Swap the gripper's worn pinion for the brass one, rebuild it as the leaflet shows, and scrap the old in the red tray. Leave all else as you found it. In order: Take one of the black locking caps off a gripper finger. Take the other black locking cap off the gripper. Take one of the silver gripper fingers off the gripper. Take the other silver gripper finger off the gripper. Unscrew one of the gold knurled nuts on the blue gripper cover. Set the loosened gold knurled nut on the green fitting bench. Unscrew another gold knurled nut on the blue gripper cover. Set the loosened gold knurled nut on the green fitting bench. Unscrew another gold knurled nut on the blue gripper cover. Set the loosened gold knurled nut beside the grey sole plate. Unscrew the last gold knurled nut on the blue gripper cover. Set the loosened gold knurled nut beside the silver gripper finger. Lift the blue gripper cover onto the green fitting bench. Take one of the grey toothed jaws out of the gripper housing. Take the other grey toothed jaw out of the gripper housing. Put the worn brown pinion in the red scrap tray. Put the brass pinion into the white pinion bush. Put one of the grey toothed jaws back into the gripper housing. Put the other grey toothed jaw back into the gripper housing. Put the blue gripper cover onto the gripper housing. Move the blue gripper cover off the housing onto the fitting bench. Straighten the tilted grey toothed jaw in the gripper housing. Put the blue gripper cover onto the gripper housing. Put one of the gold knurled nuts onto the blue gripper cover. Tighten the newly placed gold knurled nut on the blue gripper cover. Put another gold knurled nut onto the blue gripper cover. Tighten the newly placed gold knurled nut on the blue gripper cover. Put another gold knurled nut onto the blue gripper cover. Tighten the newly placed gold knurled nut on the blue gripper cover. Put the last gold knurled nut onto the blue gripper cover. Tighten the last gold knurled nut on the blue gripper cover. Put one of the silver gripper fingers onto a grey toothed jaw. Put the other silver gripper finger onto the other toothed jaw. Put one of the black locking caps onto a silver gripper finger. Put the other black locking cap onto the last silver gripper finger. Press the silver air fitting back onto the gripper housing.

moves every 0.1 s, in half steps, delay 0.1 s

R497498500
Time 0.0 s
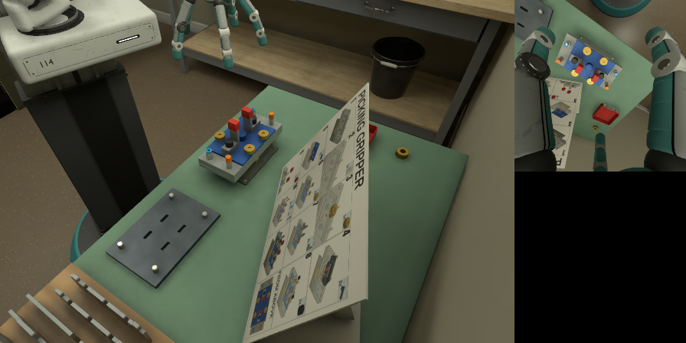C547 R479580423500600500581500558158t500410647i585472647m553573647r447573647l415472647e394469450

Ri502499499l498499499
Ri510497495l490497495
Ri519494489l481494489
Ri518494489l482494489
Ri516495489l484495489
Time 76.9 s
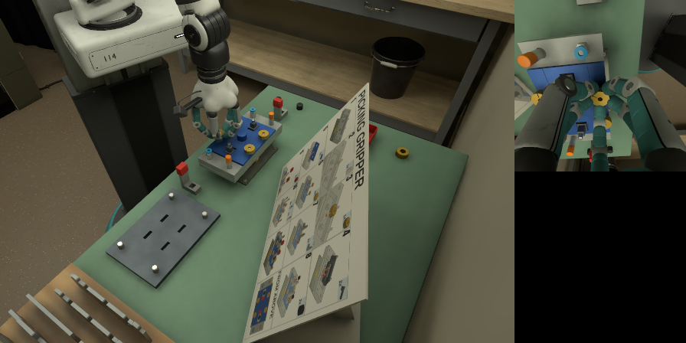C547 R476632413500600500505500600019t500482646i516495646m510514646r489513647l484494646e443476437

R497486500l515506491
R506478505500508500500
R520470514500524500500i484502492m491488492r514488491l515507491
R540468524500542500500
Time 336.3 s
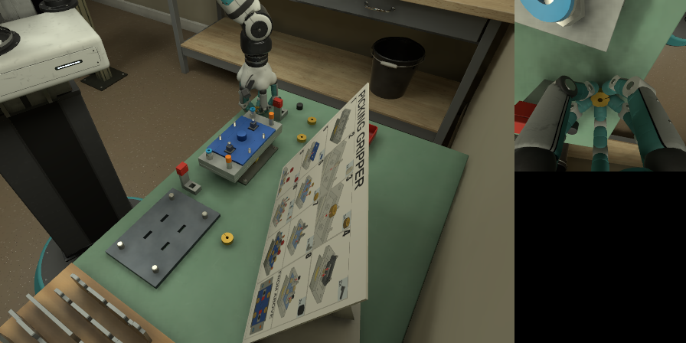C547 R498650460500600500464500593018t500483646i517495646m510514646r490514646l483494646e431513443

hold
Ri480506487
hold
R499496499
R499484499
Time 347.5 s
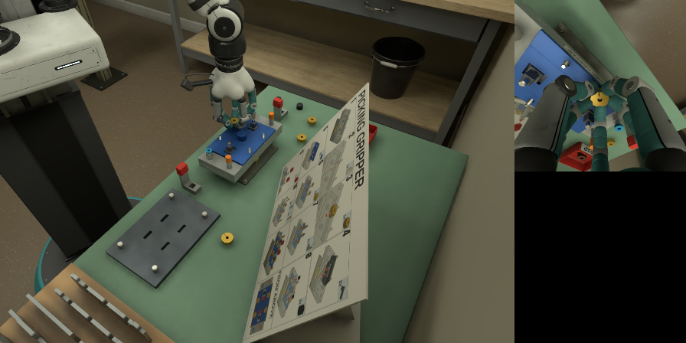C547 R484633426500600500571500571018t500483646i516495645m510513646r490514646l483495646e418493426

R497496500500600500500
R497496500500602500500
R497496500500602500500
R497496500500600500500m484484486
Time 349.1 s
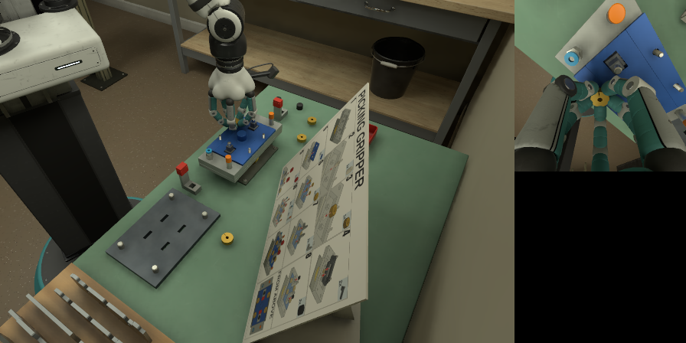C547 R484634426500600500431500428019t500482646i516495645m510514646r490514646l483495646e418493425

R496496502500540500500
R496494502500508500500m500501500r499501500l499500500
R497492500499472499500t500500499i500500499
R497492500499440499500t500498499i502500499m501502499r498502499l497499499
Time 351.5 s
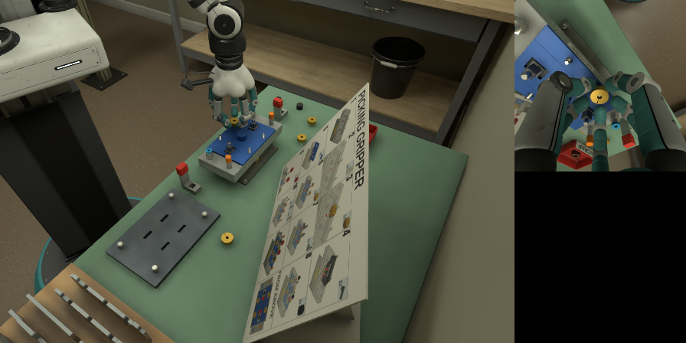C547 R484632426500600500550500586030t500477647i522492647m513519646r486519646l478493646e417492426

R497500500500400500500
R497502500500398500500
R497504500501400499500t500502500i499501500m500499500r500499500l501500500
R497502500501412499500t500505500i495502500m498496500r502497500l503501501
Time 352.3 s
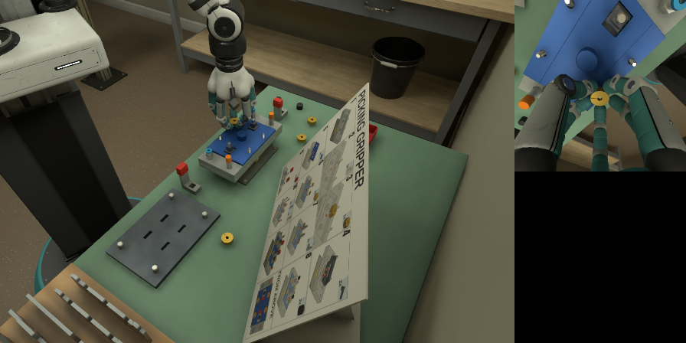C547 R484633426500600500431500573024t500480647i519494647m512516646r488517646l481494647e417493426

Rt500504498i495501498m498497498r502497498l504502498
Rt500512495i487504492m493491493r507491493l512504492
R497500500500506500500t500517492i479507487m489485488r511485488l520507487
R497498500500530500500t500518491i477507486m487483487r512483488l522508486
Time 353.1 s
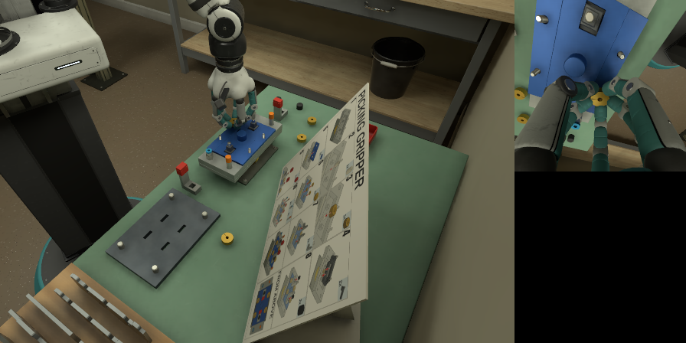C547 R484633426500600500463500593018t500483646i516496646m510514646r490515646l483494646e418493426

R497498500500600500500
R497498500500602500500
R497498500500602500500
R497498500500600500500
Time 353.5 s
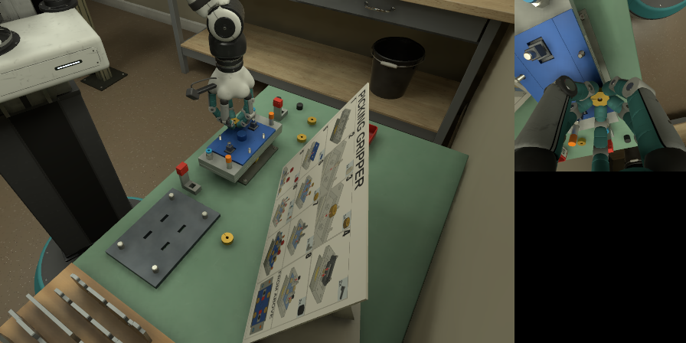C547 R484634426500600500539500592018t500483646i516496646m510514646r490515646l483494646e418493426

R497498500500600500500
R497498500500602500500
R497498500500602500500
R497498500500602500500
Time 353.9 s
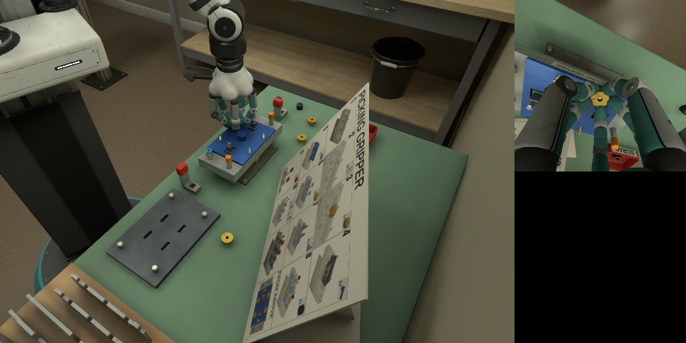C547 R484634426500600500592500538018t500483646i516496646m510514646r490515646l483494646e418493426

R497498500500602500500
R497498500500600500500m488483487r510482488
R497498500500600500500
R497498500499602499500
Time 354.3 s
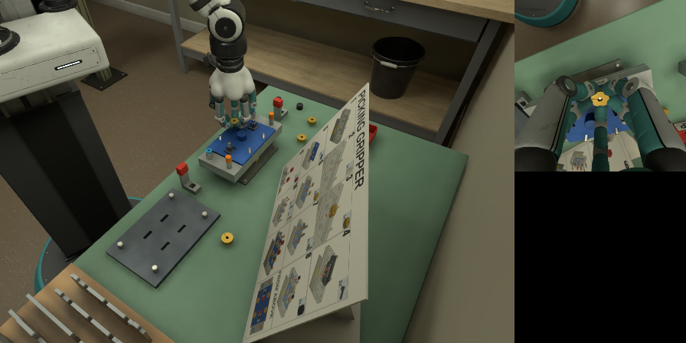C547 R484634426499600500592501462018t500483646i516496646m510514646r490515646l483494646e418493426

R494498500499602499500
R494498500500600500500
R496498502500600500500i478504486
R496498502500602500500
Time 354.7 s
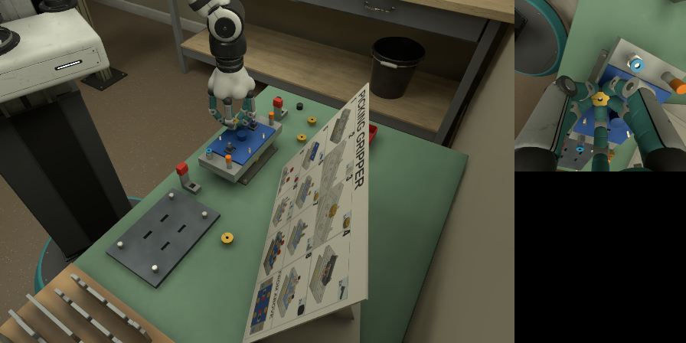C547 R484634426500600500548500412018t500483646i516496646m510514646r490515646l483494646e418493426

R496498502500602500500
R496498502500602500500
R496498502500602500500
R496498502500598500500t500512494i483503491m491487491r507486492l516505491
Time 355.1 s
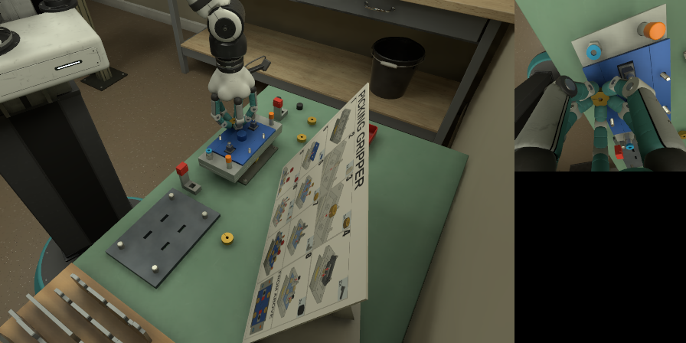C547 R484634426500600500462500407018t500483646i516496646m510514646r490515646l483494646e418493426

R496498502500586500500t500504498i494501497m497495497r502495497l506502497
R496498502500570500500t500499500i501500500m500501500r500501500l499500500
R496496502500542500500
R496496502500510500500m500501500r499500500
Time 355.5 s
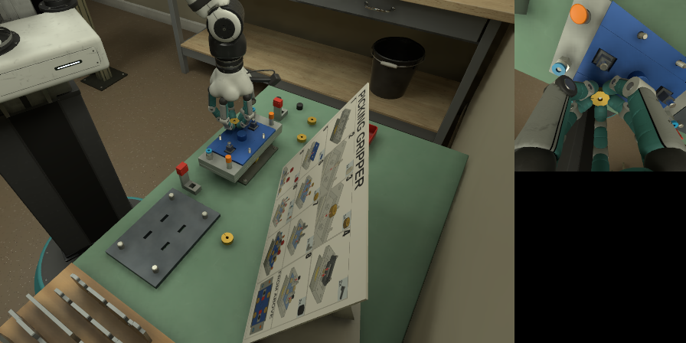C547 R484634426500600501414500450020t500482647i518495647m511514646r490516646l483494646e418493425

R497494500500472500500t500500499i500500499r499500499l499500499
R497492500500440500500t500498499i502500499m501502499r498502499l497499499
R497492500499418499500t500497499i502499499m502503499r498503500l496499500
R499494501499404499500t500497499i502499499r498502500l497499500
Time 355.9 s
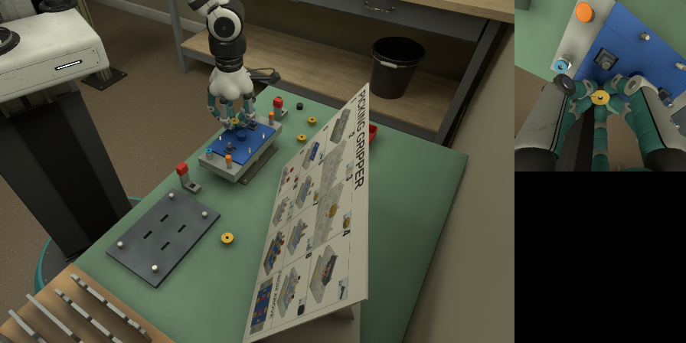C547 R484633426500600501423500436023t500480646i520495647m512516646r489516645l481494646e417493425

R499496501500400500500t500498500m501501500r499501501l499499501
R497498500500400500500i501499501m500501501r499500501
R497498500500400500500i501499501l500500501
R497498500500398500500m500501501r499500501
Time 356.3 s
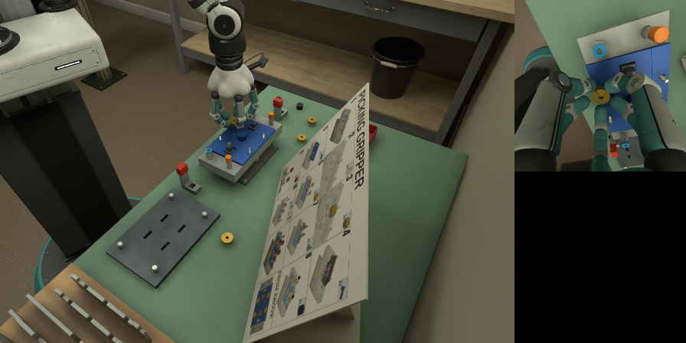C547 R484632426500600500478500402029t500477646i521494646m513518645r487518646l478493646e417492426

R497498500500398500500l499500500
R497498500500400500500
R499498499500400500500
R499498499500398500500
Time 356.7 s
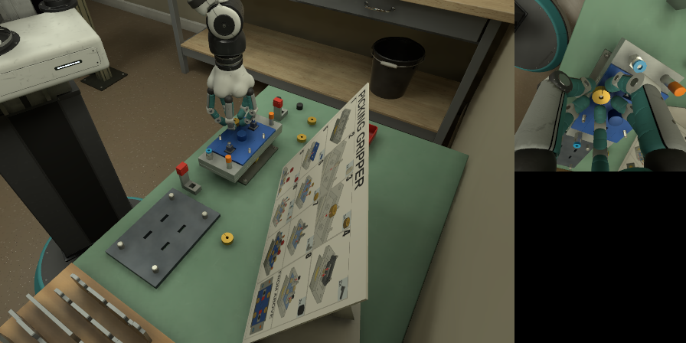C547 R484632426500600500561500421030t500477646i522493647m513519647r486519647l478493647e417492426

R499498501500398500500m501500500
R499498501500400500500
R497498500500400500500
R497498500500400500500
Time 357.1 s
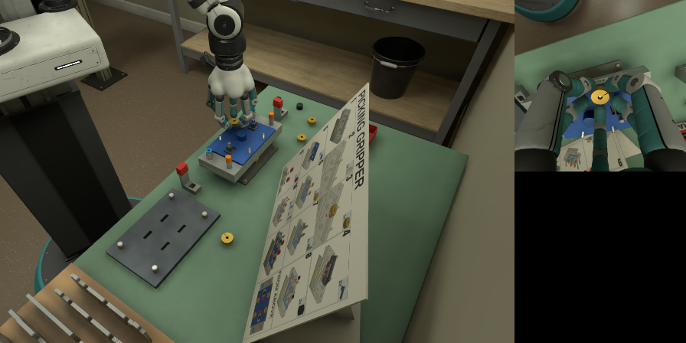C547 R484632426500600500599500487030t500477646i522493647m514519646r486519647l478493646e417493426

R497498500500398500500
R497498500500398500500
R497498500500400500500r500501500
R497498500500400500500
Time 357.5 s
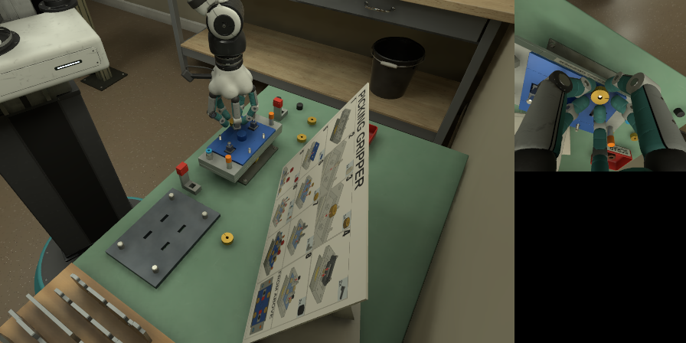C547 R484632426500600500579500561030t500477646i522493647m514519646r486518647l478493646e417492426

R497498500500398500500
R497498500500398500500
R497500500500400500500
R497502500500400500500
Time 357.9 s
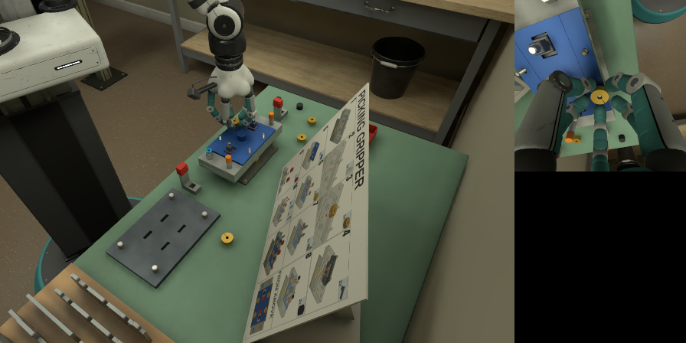C547 R484632426500600500514500599030t500477646i522493647m514519646r486519647l478493646e417493426

R497504500500402500500i498500500m499499500r501498500l501501500
R499504501501412499500t500504501i495501500m497496500r503496500l502502501
R499500501501428499500r503496500
R497498500499460499500t500504500i495502500m497496500r503496500l505501500
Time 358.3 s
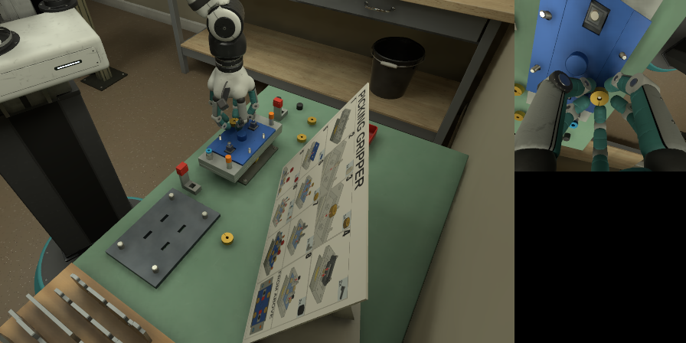C547 R484633426500600500450500587029t500477646i522493647m513518646r487518647l479493646e418493426

R497498500499488499500t500506500i495502500m497496500r503495500l505502500
R497498500500498500500t500501500i500500499m500499500r501499500l503501500
Rt500507496i491503495m495493495r506493495l508503495
Rt500512492i483505489m490486489r511486489l517505489
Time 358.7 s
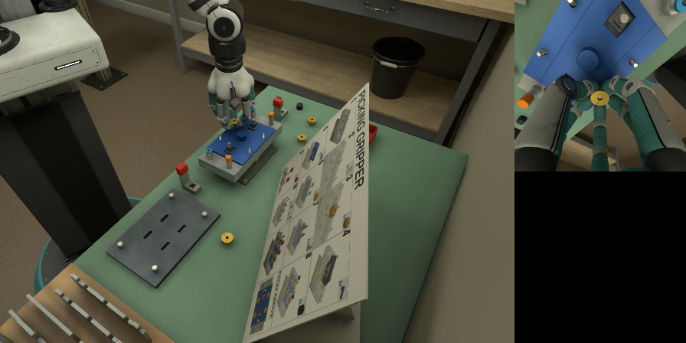C547 R484633426500600500430500571021t500481648i518494648m511515648r489515648l482494648e418493426

R497500500500506500500m490486490l516505490
R497498500500528500500t500511494i484505491l515505491
R497496500500556500500m492488492r509488491
R497496500500578500500l515503491
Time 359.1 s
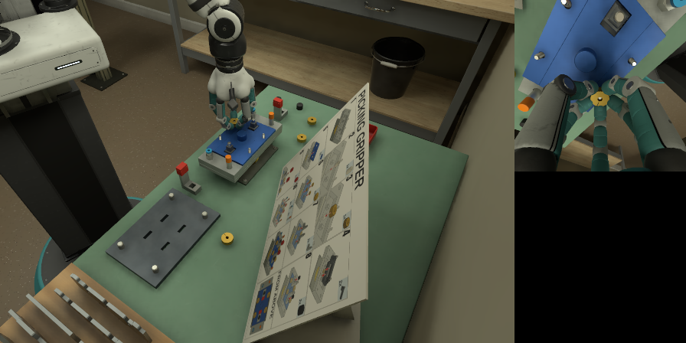C547 R484634426500600500437500577019t500482646i517494646m510514646r490514646l483495646e418493426

R497496500500592500500t500512494i483507490m490486491r510485490l517503490
R497496500500600500500t500514492i481508488m489484489r511483488l519504488
R497498500500600500500t500515491i479508486m488483487r512482486l521504487
R497498500500600500500i479508487
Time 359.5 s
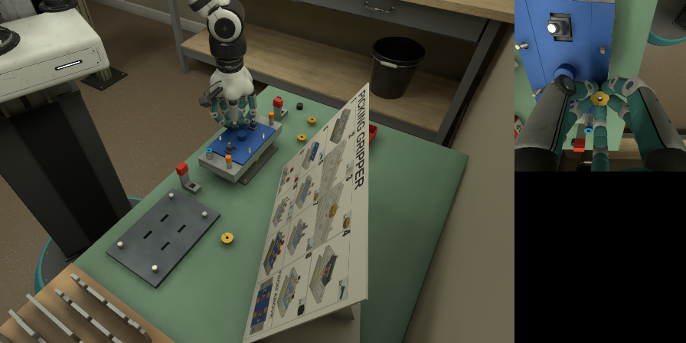C547 R484634426500600500499500600018t500482646i517494646m510514646r490514646l483495646e418493426

R496496499500600500500
R494496500500600500500t500515492r512482487
R496496502500600500500
R496496502500600500500
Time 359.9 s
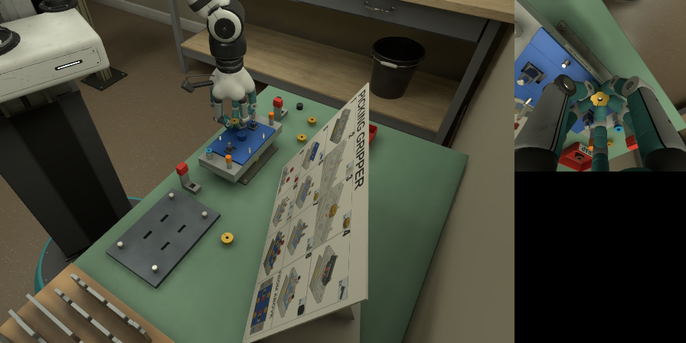C547 R484634426500600500569500572018t500482646i516494646m510514646r490514646l483495646e418493426

R494496500500600500500
R494496500500600500500
R496496502500600500500
R496496502500600500500i480509487m489482488l521503487
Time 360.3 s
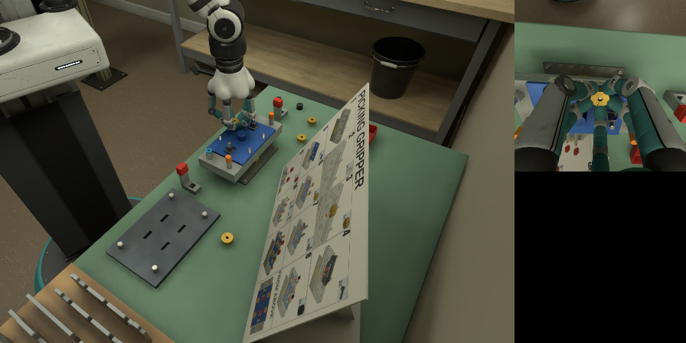C547 R484634426500600500600500504018t500482646i516494646m509514646r490514646l483495646e418493426

R496496502500600500500
R496498502500600500500
R496498502500600500500
R496496502500600500500
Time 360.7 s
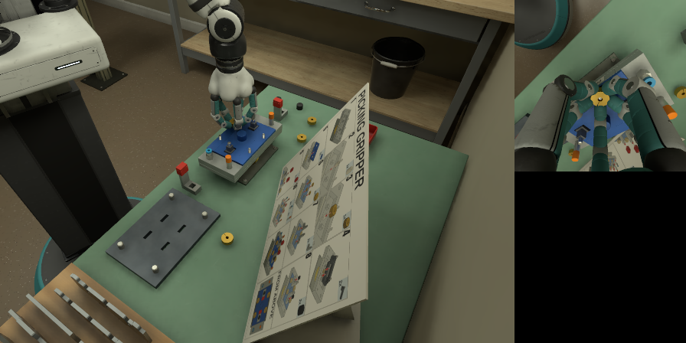C547 R484634426500600500580500440018t500482646i517495646m510514646r490514646l483495646e418493426

R496496502500600500500
R496498502500602500500
R496498502500604500500
R496496502500602500500
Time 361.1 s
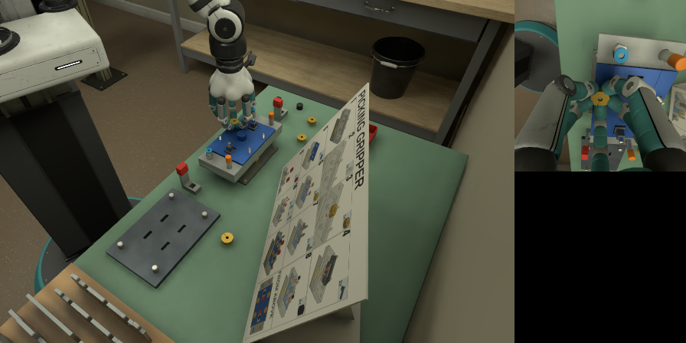C547 R484634426500600500506500400018t500482646i517495646m510514646r490514646l483495646e418493426

R496498502500600500500
R496498502500600500500
R496496502500598500500
R497498500500588500500
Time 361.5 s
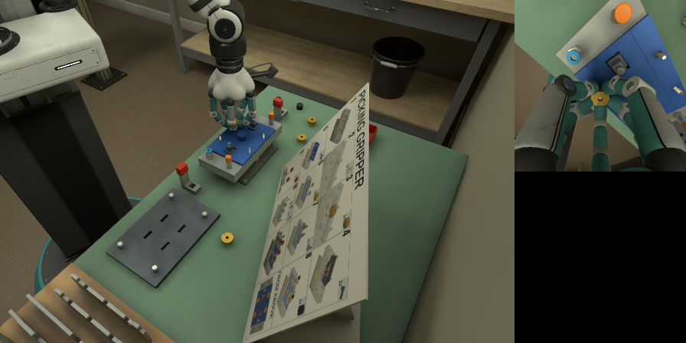C547 R484634426500600500441500419018t500482646i517495646m510514646r491514646l484495646e418493426

R497498500500572500500
R499496501500542500500i480510487m488482487r511481487l521502488
hold
hold
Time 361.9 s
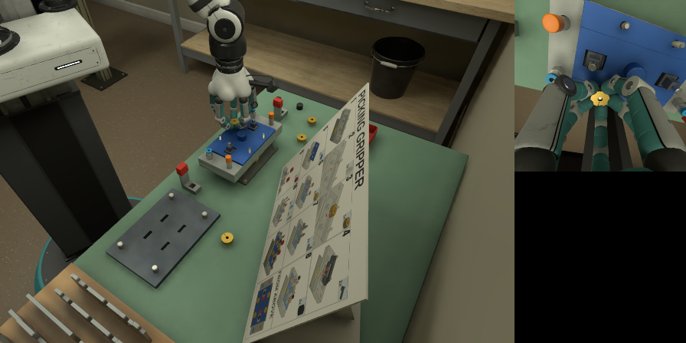C547 R484634426499600500405500468018t500482646i517493646m511513646r491514646l483496646e418493426

Rt500512494i483509490m490486490r508484490l517502491
R497498500t500505498i493504497m496494497r503494497l507500497
Rt500499500i500499500m501500500r500501500l499500500
hold
Rt500499499i501500499m500501499r500500499
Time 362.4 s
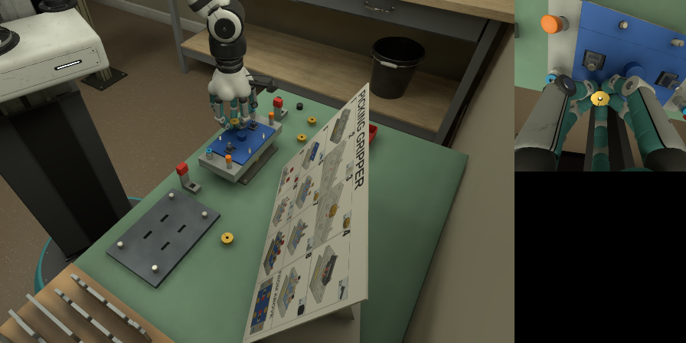C547 R484634426500600500405500468021t500481647i518493647m512514647r491515647l482496646e418493426

Rm500501499r499500499l500499499
Rt500498499i502500499m501502499r498501499l498499499
Rt500497500i503500500m502503500r498502500l497498500
Ri503500500m501502500
Rr498502501
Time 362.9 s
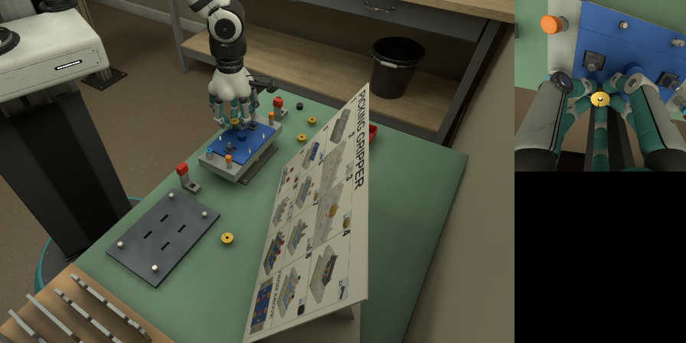C547 R484634426499600500405500469026t500478646i520492646m513517646r489517646l479494646e418493426

Rm500501500
Rm500501501
Rr498501500l499499500
hold
Rm500501500
R497496500
R497484500
R497470497500498500500t500499500i502500500m501501500r499501500l499499500
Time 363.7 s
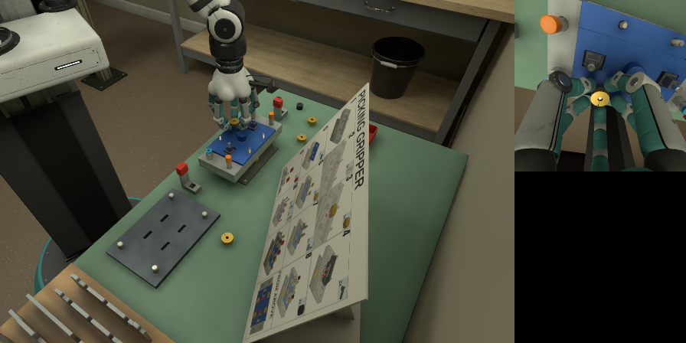C547 R484634426499600500405500469030t500477646i522492646m514519647r486519646l478493646e418493426

R496464466500472500500
R495462429501440499500
R497462410501426499500
R497466407500422500500
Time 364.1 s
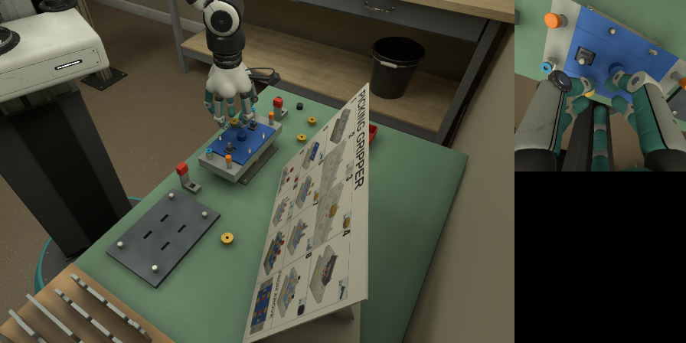C547 R484628421500600500411500454032t500476646i523492646m514519646r485520646l477492646e414490422

R497470407499420499500
R496476405499418499500
R496482405500418500500
R496498405499418501500
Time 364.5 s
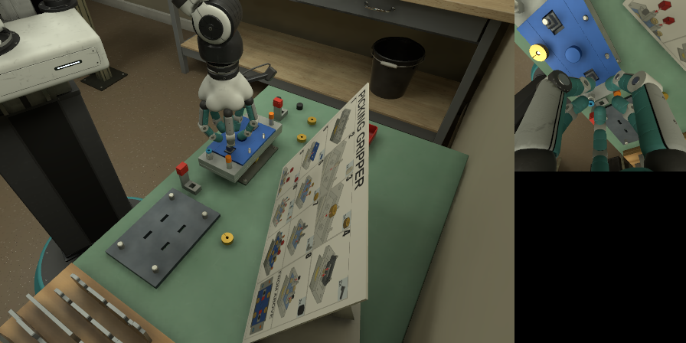C547 R484621400500600501453501412032t500476646i523492646m514520647r485520646l477492646e411488413

R496512405499418499500
R496524405499418499500
R494536404499418499500
R494544404499418499500
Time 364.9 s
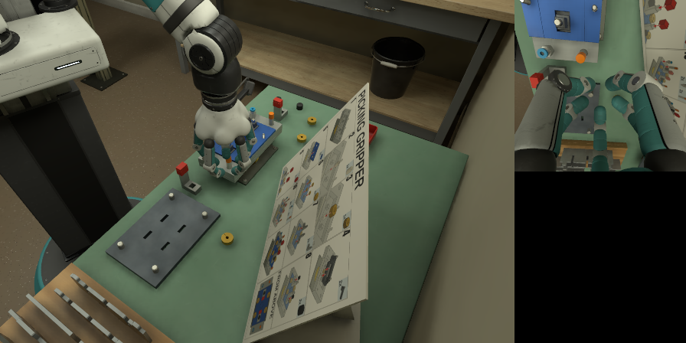C547 R484623375500600501522501402032t500476646i523492646m514520647r485520646l477492646e412492403

R494544412499426499500
R496536428497438500500
R497524451497454500500
R496512472499472499500
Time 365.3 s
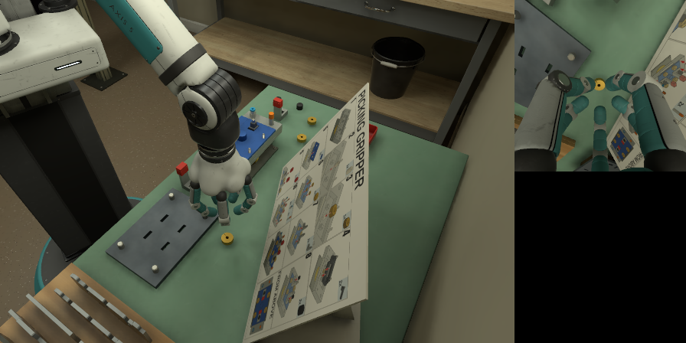C547 R483633356500600500571501429033t500476646i523492646m514520647r485520646l477492646e417502392

R495504487
R497500497500498500500
hold
hold
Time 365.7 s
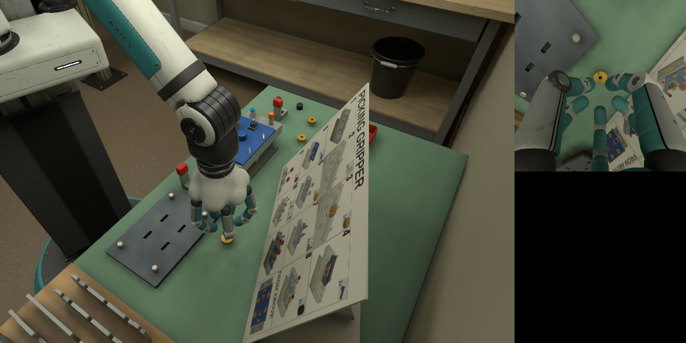C547 R483635352500600500579500439033t500476646i523492646m514520647r485520646l477492646e417504390

R497510500
R497524500
R499542501
R499552501
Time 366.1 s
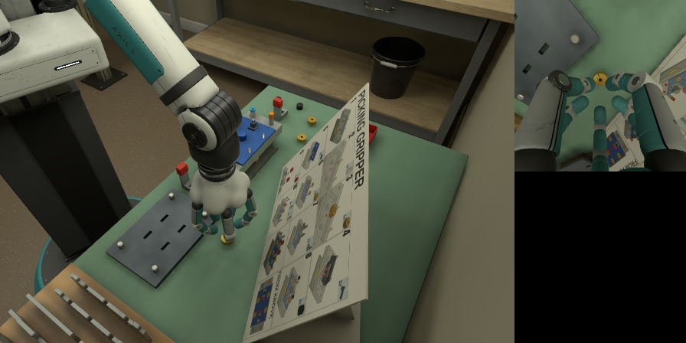C547 R483638352499600500579501439033t500476646i523492646m514520647r485520646l477492646e418506389

R496546502
R496532502
R496522502
R497514500t500501500i499500500m499499500r501499500
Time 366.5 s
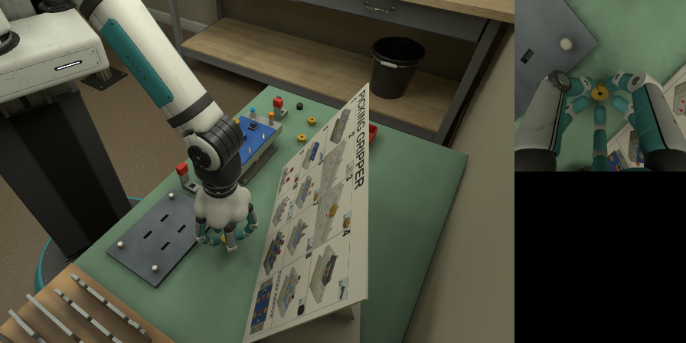C547 R483647352499600500579501439033t500476646i523492646m514520647r485520646l477492646e422512387

R500506500t500504500i496501500m497496500r503497500l503501500
hold
Rt500504500i496502500m497496500r503496500l503501500
Rt500504500i496502500m497496500r503496500l504502500
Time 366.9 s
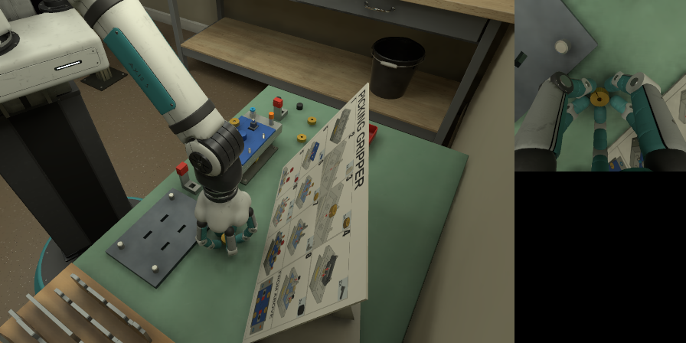C547 R483650352500600500579501439027t500479646i521493646m513517647r487518646l478493646e422513387

Rt500504500i496502500m497496500r503496500
Rt500499500i496501500m497496500r501498500l504502500
Rt500501500i499500500m499498499l501500500
Rt500507497i492502496m494492495r506492495l508503496
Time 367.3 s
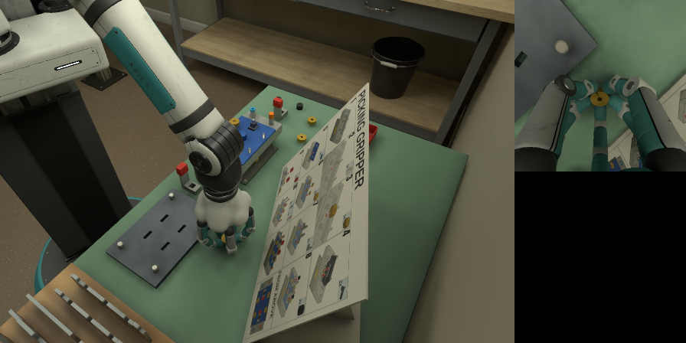C547 R483650352500600500579500439022t500480647i518494647m511514648r489516647l481494647e422513387

R496498502t500513493i484505490m489485489r511485489l516505490
Rt500517490i478507486m486481485r514481485l522507486
Ri479507487l520507487
Rr512482487
Ri480506487
